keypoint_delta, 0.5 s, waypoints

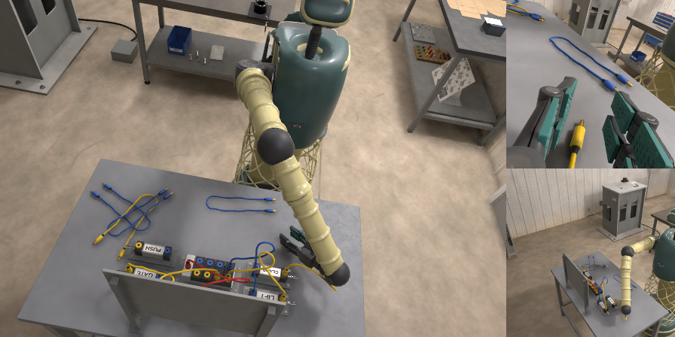R 278 1226 631, -60 35 72, 77 -1 64, 42. Base. Camera 1299, 9 79 61, 99 -11 0

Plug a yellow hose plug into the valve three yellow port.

R496541495515498517501498499 B500500500
